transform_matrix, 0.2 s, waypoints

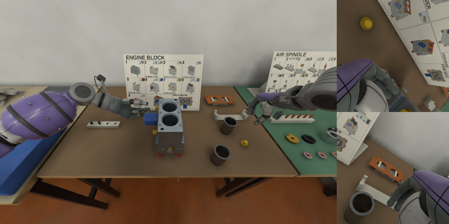R 477 -332 946, 0 0 -100, 99 -11 0, 35, tips 15 22 125, 24 72 125, 6 72 125, -10 40 66. L 537 96 940, 1 -100 0, -26 0 97, 38, tips 15 -20 124, 24 -73 125, 6 -74 125, -10 -40 66. Base. Head 0 45. Camera 182 0 1266, 71 0 -71, 0 -100 0
right matrix: 0.113 0.994 -0.003 0.477 0.994 -0.113 -0.001 -0.332 -0.002 -0.003 -1.000 0.946; gripper: 0.035; thumb: 0.015 0.022 0.125; index: 0.024 0.072 0.125; middle: 0.006 0.072 0.125; ring: -0.010 0.040 0.066
left matrix: 0.967 -0.255 0.009 0.537 0.008 -0.004 -1.000 0.096 0.255 0.967 -0.002 0.940; gripper: 0.038; thumb: 0.015 -0.020 0.124; index: 0.024 -0.073 0.125; middle: 0.006 -0.074 0.125; ring: -0.010 -0.040 0.066
base: 0.000 0.000 0.000
head: 0.000 0.785

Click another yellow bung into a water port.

right matrix: 0.267 0.964 -0.004 0.468 0.964 -0.267 -0.001 -0.334 -0.002 -0.003 -1.000 0.929; thumb: 0.015 0.021 0.124; index: 0.024 0.071 0.125; middle: 0.006 0.071 0.125; ring: -0.010 0.040 0.067
left matrix: 0.967 -0.256 0.009 0.537 0.008 -0.005 -1.000 0.096 0.256 0.967 -0.002 0.940; thumb: 0.015 -0.021 0.124; ring: -0.010 -0.040 0.067
head: 0.000 0.783
